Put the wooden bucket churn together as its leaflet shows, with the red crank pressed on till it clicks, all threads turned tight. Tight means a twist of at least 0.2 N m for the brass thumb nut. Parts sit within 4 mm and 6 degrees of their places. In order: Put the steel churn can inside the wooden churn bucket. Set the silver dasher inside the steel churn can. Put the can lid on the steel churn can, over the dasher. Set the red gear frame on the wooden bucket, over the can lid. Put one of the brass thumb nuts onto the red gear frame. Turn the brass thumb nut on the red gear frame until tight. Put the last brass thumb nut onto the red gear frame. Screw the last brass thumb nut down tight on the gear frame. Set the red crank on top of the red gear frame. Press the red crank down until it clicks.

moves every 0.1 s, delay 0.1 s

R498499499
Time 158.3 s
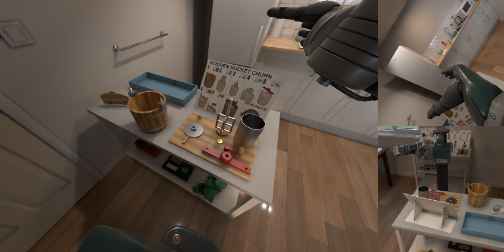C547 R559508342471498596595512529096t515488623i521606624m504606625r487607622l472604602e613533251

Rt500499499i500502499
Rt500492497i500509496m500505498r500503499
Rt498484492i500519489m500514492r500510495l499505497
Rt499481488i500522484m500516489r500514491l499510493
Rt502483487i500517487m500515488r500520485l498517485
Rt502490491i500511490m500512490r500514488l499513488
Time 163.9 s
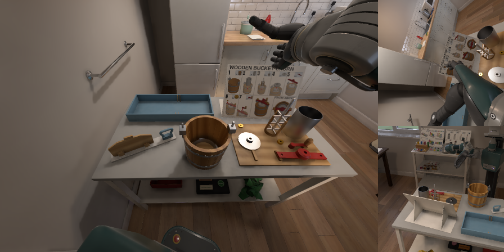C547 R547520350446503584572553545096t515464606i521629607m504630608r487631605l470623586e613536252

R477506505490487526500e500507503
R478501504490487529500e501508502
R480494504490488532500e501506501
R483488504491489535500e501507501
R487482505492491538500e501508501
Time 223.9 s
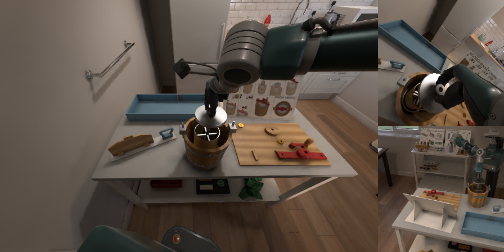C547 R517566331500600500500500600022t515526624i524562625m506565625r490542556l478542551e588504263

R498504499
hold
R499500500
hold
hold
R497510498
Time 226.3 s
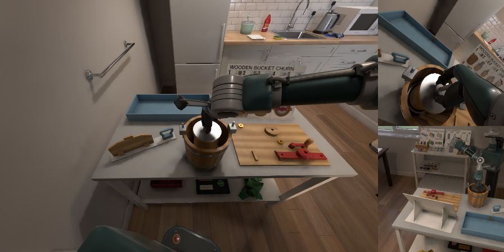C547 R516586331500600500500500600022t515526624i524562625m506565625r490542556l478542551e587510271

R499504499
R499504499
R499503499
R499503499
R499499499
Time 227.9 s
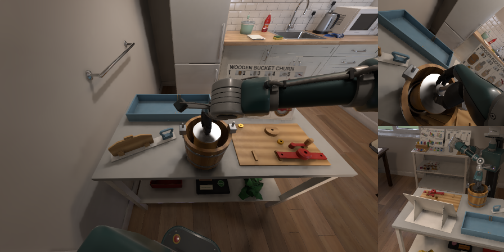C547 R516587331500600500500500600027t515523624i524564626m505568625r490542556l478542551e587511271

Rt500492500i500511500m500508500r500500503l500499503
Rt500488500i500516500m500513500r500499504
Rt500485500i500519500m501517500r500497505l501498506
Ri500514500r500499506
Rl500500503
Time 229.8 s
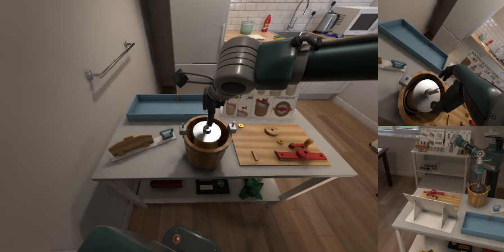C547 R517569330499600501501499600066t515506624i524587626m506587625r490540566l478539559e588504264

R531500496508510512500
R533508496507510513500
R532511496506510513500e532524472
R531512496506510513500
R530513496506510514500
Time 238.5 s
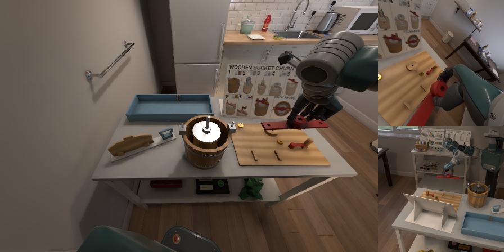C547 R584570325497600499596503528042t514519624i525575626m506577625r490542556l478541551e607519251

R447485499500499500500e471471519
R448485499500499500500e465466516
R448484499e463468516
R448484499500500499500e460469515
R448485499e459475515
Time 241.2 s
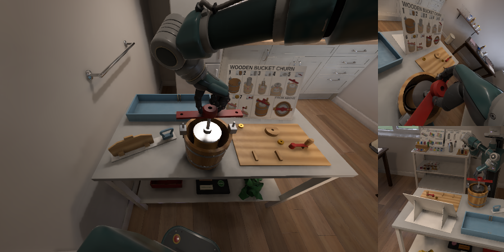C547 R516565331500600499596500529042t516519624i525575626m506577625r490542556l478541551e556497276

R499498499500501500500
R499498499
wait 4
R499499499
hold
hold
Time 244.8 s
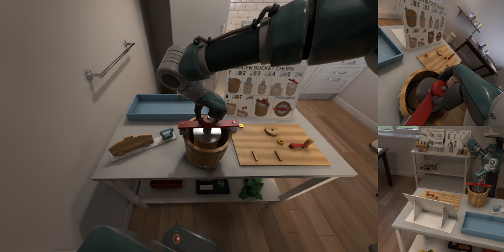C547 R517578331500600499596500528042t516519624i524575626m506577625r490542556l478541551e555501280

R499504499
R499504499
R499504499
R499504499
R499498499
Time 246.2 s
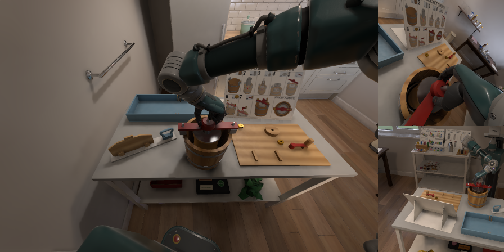C547 R517580332500600499596500528044t515518624i524575626m506578625r490542556l478541551e555502281

Rt500499500i500502500m500502500
Rt500499500i499502500m500502500
Rt500497500i499504500m500504500
Rt500490500i500508500m500509500r500500503l500500503
Ri500508500m500509500r500499504l500499503
Rm500505500r500498507l501498506
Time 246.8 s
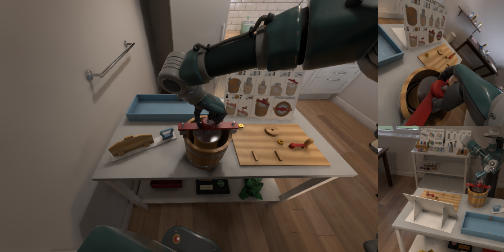C547 R517580332500600499596500528059t516511624i524583626m506586625r490542558l478541552e555502281

Rt500498500m500499500r500500504l500499504
Rr500500504
Rr500500502l500500502
R499499499t500501500r500500502
Rr500500502
R499488499l501500501
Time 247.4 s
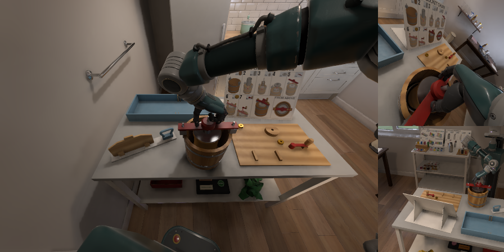C547 R517580331500600499596500528065t515507624i524587626m506587626r490541564l478540558e555502281

R500474500r500499501
R500464499503499499500
R501461499507497499500
R506466502511494499500
R513474507514492499500e516485479
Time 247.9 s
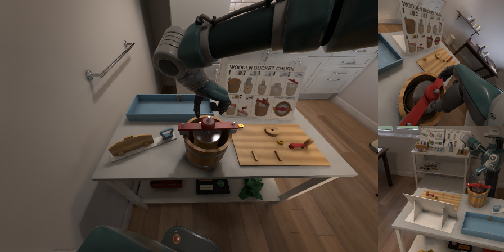C547 R517565332501600506595497531064t515507624i524587626m506587626r490540566l479540559e559495274

R520485512515491498500
R523494514516491497500
R524502515516492497500
R524506515516492496500
R524509515516492496500
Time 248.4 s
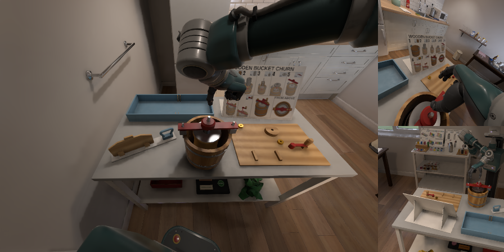C547 R529560340502594534589482543064t515507624i524587626m506587626r490540566l479540559e569493266

R523511515516492496500
R524512515516492495500
R526514517515491494500e525519503
R530516521511490493500e538534506
R535519525505489492500e546546504
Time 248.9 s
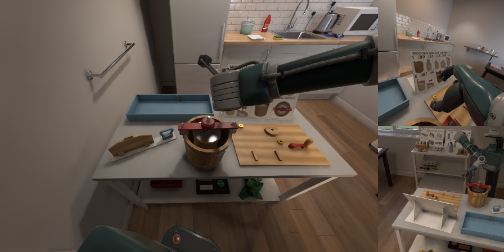C547 R542565349503582557580464548064t515507624i524587626m506587626r490540566l479540559e579498266

R538521527502489491500e543546499
R538523527501488491500e537543495
R533525524497488491500e527535495
R528528521493489492500e521530496
R522527518489490494500e512522499
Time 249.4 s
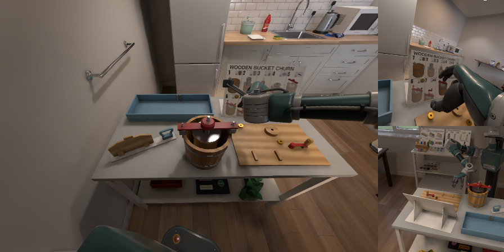C547 R561577363503580560561451562064t515507624i524587626m506587626r490540566l479540559e599520265

R517526515486492496500e507518502
R512525511484492496500e502513505
R509526509484492497500e499510507
R507527508485492498500e498513509
R505530506484491498500e496512511
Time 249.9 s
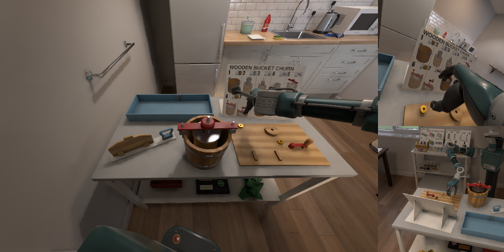C547 R571593370502593537546466582064t515507624i524587626m506587626r490540566l479540559e602528267

R502529504484491498500e493510513
R500528503485492499500e494515513
R500526502487493500500e495517512
R499525501489493500500
R499521501492494500500
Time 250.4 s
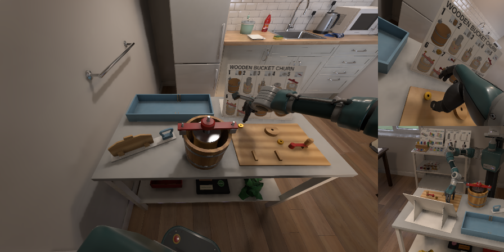C547 R573609372500600510532491594064t515507624i524587626m506587626r490540566l479540559e599535273

R499519500494497500500
R499512499
R498505499
R499500499
hold
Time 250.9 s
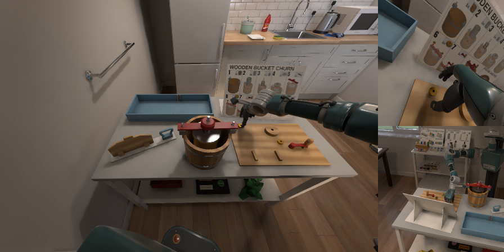C547 R573617372500600500527500596064t515507624i524587626m506587626r490540566l479540559e597540276

hold
R499510500t500501500m500499500
R499519500t500507500i500495500m500493500
R499521500t500510500i500490500
R499516500i500497500m500496499r500500499e497508504
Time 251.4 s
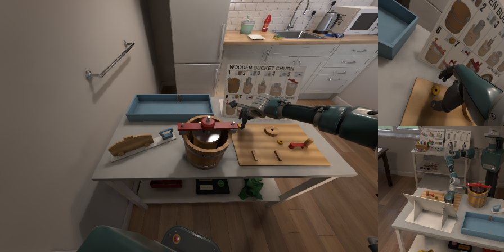C547 R573624372500600500527500596054t516512624i524582626m506581626r490540566l479540559e597543277

R498510499t499500500i500500499m500498500r500500501
R498503499500499499500t499502500i500497500m500496500r500500501
Rt500510498i499492499m500494499r500500499
R500499499500500500500t500501500i500498500m500498500r500500499
Rt500504500i500498500m500497500
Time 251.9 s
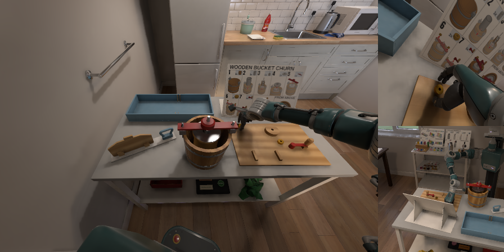C547 R573626372500600500526500597039t515521624i523575625m506576625r490540565l479540559e596544278

R499499499t500496501i500501501m500501501r500500501
Ri500499500
hold
Rt500503500i500496500m500497500
Rt500505500i500495500m500494500
Rt500505500i500495500
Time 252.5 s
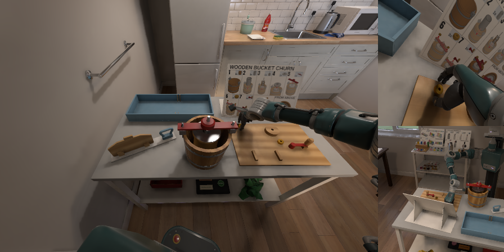C547 R573626372500600500526500596038t515520625i523573626m506573626r490540566l479540559e596544278

Rt500505500i500494500m500495500
Rt500504500i500495500m500494500
Rt500504500i500495500
Rt500505500i500494500m500494500
Rt500505500i500495500m500494500
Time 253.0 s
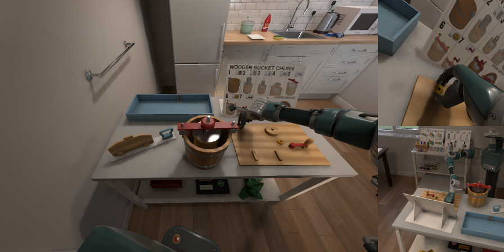C547 R573626372500600500526500596024t515526625i524565626m506565626r490540566l479540559e596544278

Rt500502500i500494500m500497500
Rt500504499i500498499m500498499
Rt500510498i499497499m500497498r500500498l500500499
Rt501515496i499496498m500494497r500500497l500500497
R499497499i499494498
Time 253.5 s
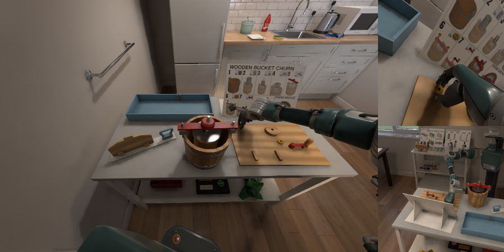C547 R573626372500600500526500596021t515528625i524563626m506564626r490540565l479540558e596544278

R498484499500499500500t501515496i499492498m500492497r500500497
R497468499500497500500t501514496r500500497l501501498
R493455497500495500500l501501498e503478492
R489450494500494500500m499492497r500500497l501501498e503475490
R482449490500493500500l500500498e502474489
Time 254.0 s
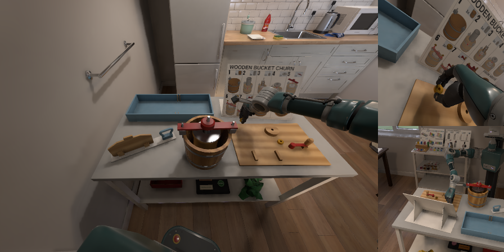C547 R570609371500600501520499598020t515528624i524563626m507564625r490540561l479541554e598535274

R476453487500493500500r500501497l500500498
R470457484500493500500
R466462481500494500500r500501498l500501498
R462466479500494500500e495479494
R459469478499493500500e493479495
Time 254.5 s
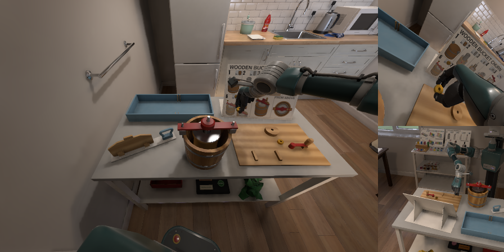C547 R557589363500600501509499600020t515528624i524563626m506563625r490541558l478541552e598525269

R457471478499493500500r500501499e492482497
R458473477500493500500e491483498
R458473477500493500500
R458473477499493500500r499501499
R457473477499493500500
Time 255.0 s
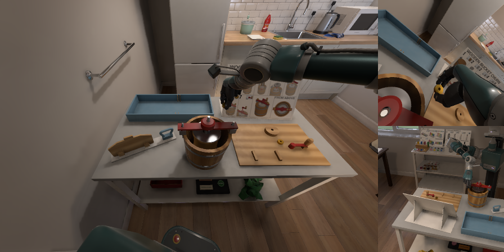C547 R532572350500600501495499600020t515528624i524563626m506563625r490542556l478542551e593513267

R457473477500493500500
R457474477500493500500e483482500
R456477476500493500500e481482501
R456488476500494500500e481487504
R458501478500494501500e482492508
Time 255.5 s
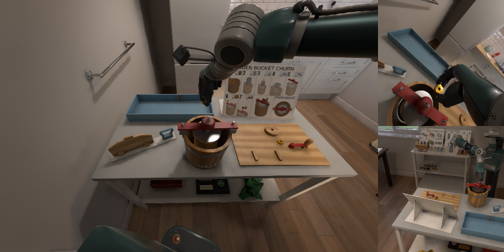C547 R509561338500600501482499598020t515528624i524563626m506563625r490542556l478542551e583504268

R468516483499494501500e487499510
R480526489500495500500
R491529494500497500500
R496523497500498500500
R498513499
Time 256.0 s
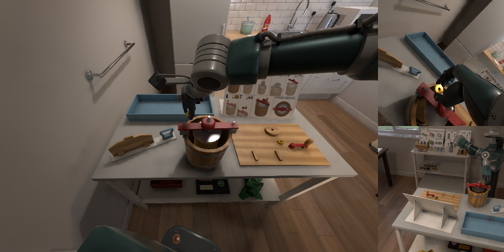C547 R500572332500600501475499597020t515528624i524563626m506563625r490542556l478542551e579505273

R498504499
R498500499
hold
hold
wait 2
R492500496
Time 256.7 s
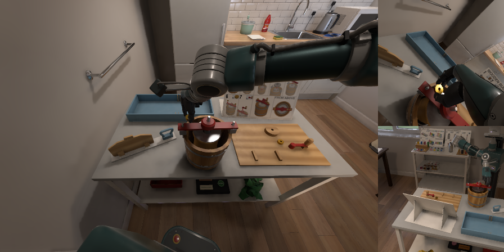C547 R500574332500600501474499597020t515528624i524563626m506563625r490542556l478542551e579506273

R485500494
R484501493
R488502495
R493502497
hold
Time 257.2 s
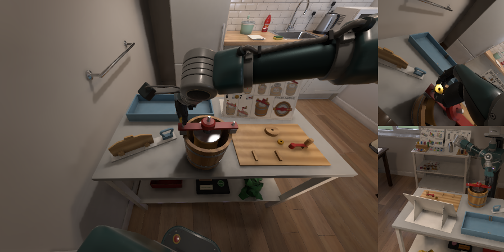C547 R494574330500600501475499597020t515528624i524563626m506563625r490542556l478542551e575505275

R499500499
R499500499
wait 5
R498501500
R498503500
R499505499
R499505499e499500500
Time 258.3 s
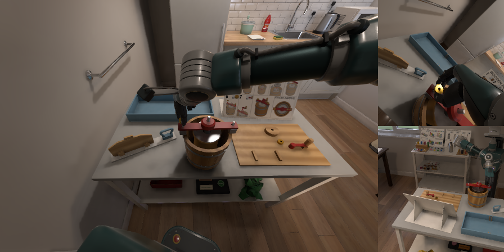C547 R494575330500600501474499597020t515528624i524563626m506563625r490542556l478542551e575505276

R499505499e499500501
R498505499e499501502
R499505500
R499505500
R499505499t500514496m500494498r500501500
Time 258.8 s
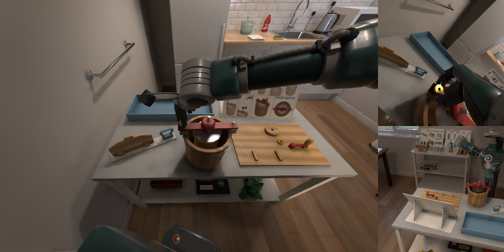C547 R494578330500600501474499597020t515528624i524563626m506563625r490542556l478542551e574506276

R499505499
R499505500
R499500500
hold
hold
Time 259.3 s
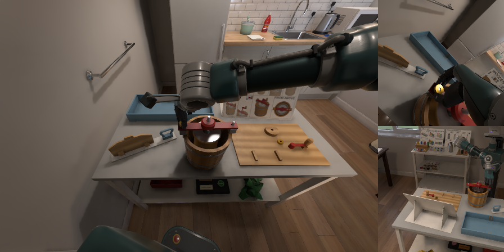C547 R494579330500600501474499597020t515528624i524562626m506563625r490543556l478542551e574506277

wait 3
Rt500510498i499495499m500496499
Rt500503500i500499500m500499500
Rt500499500i500501500m500501500
Rt500499500i500501500m500501500
Rt500498500i500502500m500502500
Rt500498500i500503500m500503500
Rt500494500i500508500m500507500r500499502l500499501
Rt500490500i500512500m500512500r500498503
Rt500492500i500511500m500511500r501497504l501498505
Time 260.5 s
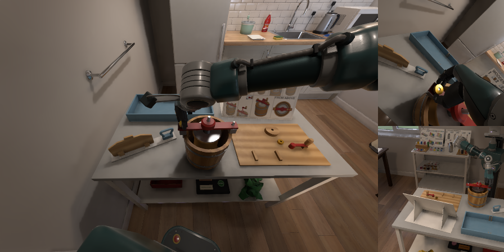C547 R494579330500600501475499597032t515522625i524569626m506569626r490542557l478541552e574506277

Rr500499506l501499504
Rr500499505
Rr500500504l500500502
hold
Rr500500502l500500502
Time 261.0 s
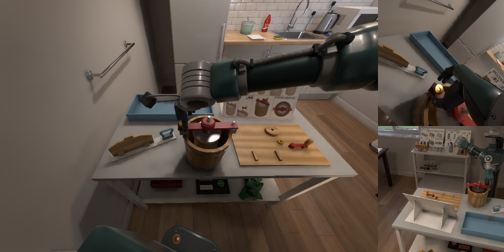C547 R494579330500600501474499597047t515515625i524578626m506578626r490540564l478540557e574506277

R496500498
R489500494l500500502
R484500490499500500500
R489500487
R501500487
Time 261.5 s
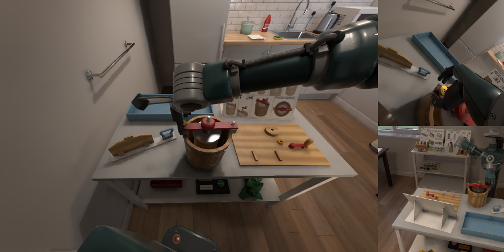C547 R490579326500600500474500597047t515515625i524578626m506578626r490540566l478540559e572505278

R516499493
R525499501
R525501507m499496499e518504491
R517501510i499498499m500494498
R500500509i498495499m500498499
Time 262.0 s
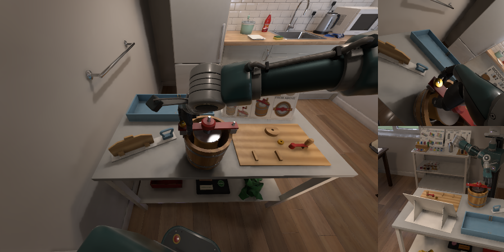C547 R498579327499600500474500597049t515515625i525581626m506579625r490540566l478540559e579506274

R484500504
R473500497500500499500
R473500491
R485500488
R500500489
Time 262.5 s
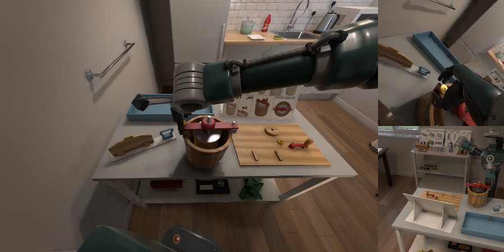C547 R490579326500600500474500597047t515515625i523577625m506577625r490540566l478540559e572506277

R516500495
R525500502e521502489
R525500508m499496500
R517500510m499494500
R501501508m500499500
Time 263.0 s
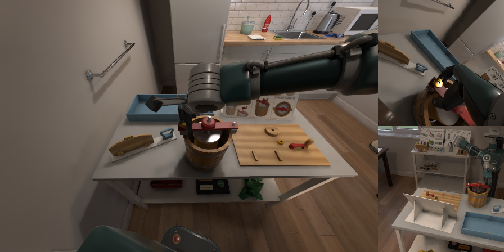C547 R499579328500600500474500597048t515515625i524579625m506578625r490540566l478540559e579507274

R484500504i500498500
R473500497
R473500491i501500500
R485500488i500501500
R500500489
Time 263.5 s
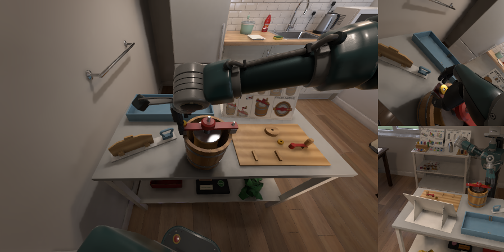C547 R490579326500600500474500597047t515515625i524577625m506578625r490540566l478540559e572505278

R516500495e514499491
R525500502e521501488
R525500507
R517500510m499494499
R501500509i499495500m500498500
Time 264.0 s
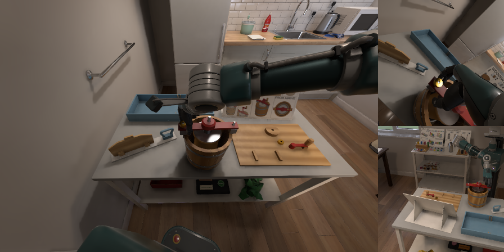C547 R499579328500600500474500597048t515515625i524580625m506578625r490540566l478540559e579506274

R484500504
R473500497i500499500m500501500
R473500491
R485500488
R500500488
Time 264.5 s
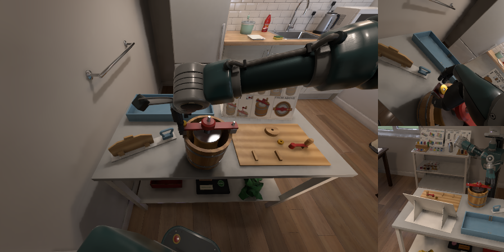C547 R490579326500600500474500597047t515515625i524577625m506578625r490540566l478540559e572505278

R516500495e514499491
R524500502
R525500508m499495500
R518500510m499493499
R501500509m500498500
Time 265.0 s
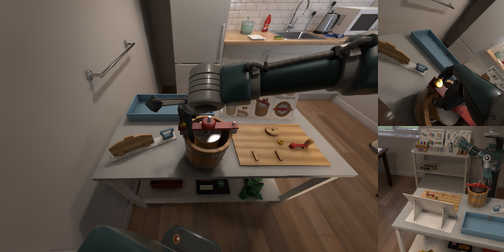C547 R498579327500600500474500597049t515515625i524581625m506578625r490540566l478540559e578506274

R484500504
R473500497
R473500491m500501500e479493507
R485500488
R500500488
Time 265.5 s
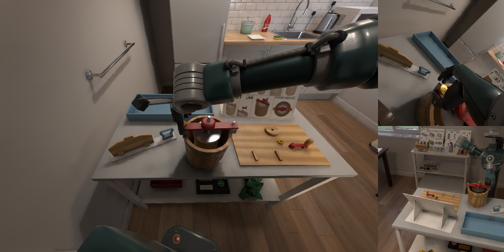C547 R490579326500600500474500597047t515515625i524578625m506578625r490540566l478540559e572505277

R516500495
R525500502
R525500508m499495499
R517500510m499493499
R501501509m500498500
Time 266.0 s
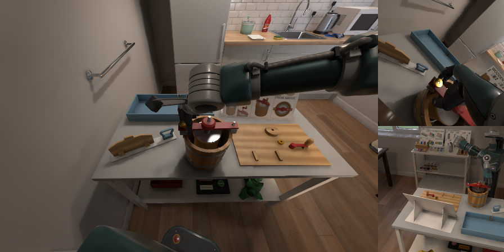C547 R499579328500600500474500597048t515515625i524579625m506577625r490540566l478540559e579507274

R484501504e486498508
R473500497m500501500e478494509
R473499491m500501500
R485500488
R500500489
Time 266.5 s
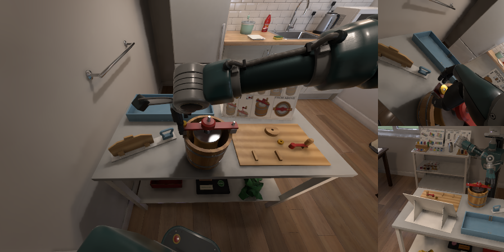C547 R490580326500600500474500597047t515515625i524578625m506578625r490540566l478540559e572505277

R516499495
R525499502
R525501508
R517501510m499494499
R501501508m500498500e498500502
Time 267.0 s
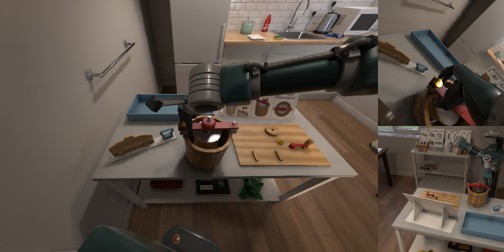C547 R499579328500600500474500597048t515515625i524579625m506578625r490540566l478540559e579507274

R484500504
R473500497
R473500491
R485500488
R500499489
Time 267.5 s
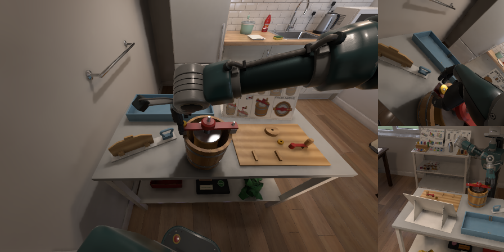C547 R490580326500600500474500597047t515515625i524578625m506577625r490540566l478540559e572505277

R516499495
R525500502
R525501508e519504491
R517501510m499494499
R501500508m500499500
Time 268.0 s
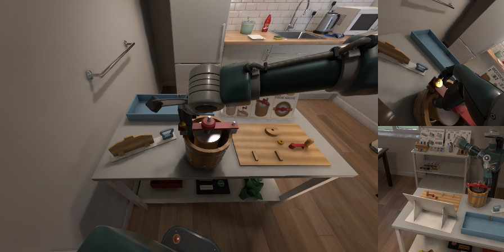C547 R499580328500600500474500597048t515515625i524579625m506578625r490540566l478540559e579506274

R487500505
R486500502
R494500501
hold
hold
